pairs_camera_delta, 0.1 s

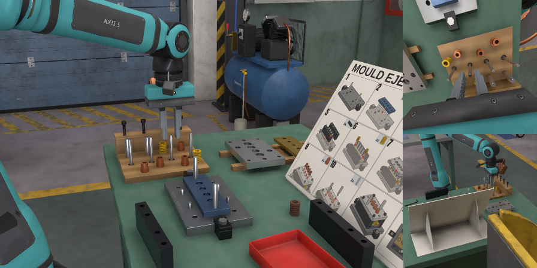R -74 -2 1044, 1 94 33, -96 10 -27, 21. Camera 431, -1 -94 -34

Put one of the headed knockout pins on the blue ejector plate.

position x=+0 y=+6 z=+2 rotation rx=+0.1 ry=+0.0 rz=-0.1
